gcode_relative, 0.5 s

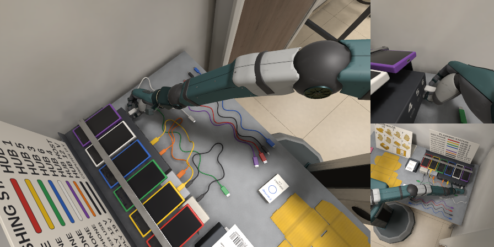R 698 481 40, 10 67 -73, 99 -12 3, 10, tips 16 29 125, 16 66 126, 7 43 70. Base. Camera 338 489 719, 26 -17 -95, -67 -74 -5

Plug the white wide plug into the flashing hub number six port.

G91 G1 X-0.5 Y-10.7 Z2.1 A-0.1 B-0.1 C-0.6 S8.8
M100 (thumb) -0.7 1.0 0.0
M100 (index) 0.1 -0.9 0.1
M100 (middle) 0.1 0.1 2.1
